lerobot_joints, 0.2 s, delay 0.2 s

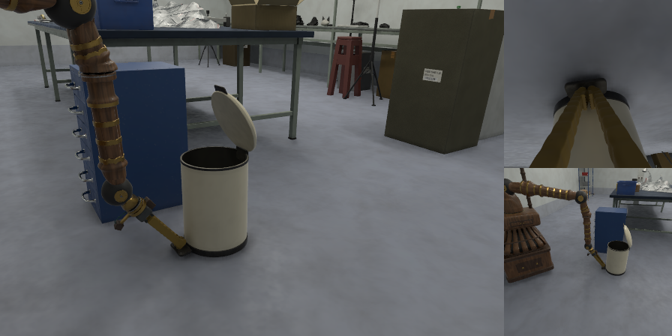R joints -61 94 84 15 -36 -1, 524 815 43, 42 45 -79, -73 68 0, 0. Camera 1044 -331 809, -20 91 -36, 98 22 2
{"j1.pos": -61.1, "j2.pos": 93.8, "j3.pos": 83.8, "j4.pos": 15.0, "j5.pos": -35.9, "j6.pos": -1.1, "grip.pos": 0}

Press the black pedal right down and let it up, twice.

{"j1.pos": -61.1, "j2.pos": 92.8, "j3.pos": 84.9, "j4.pos": 14.9, "j5.pos": -36.0, "j6.pos": -1.0, "grip.pos": 0}
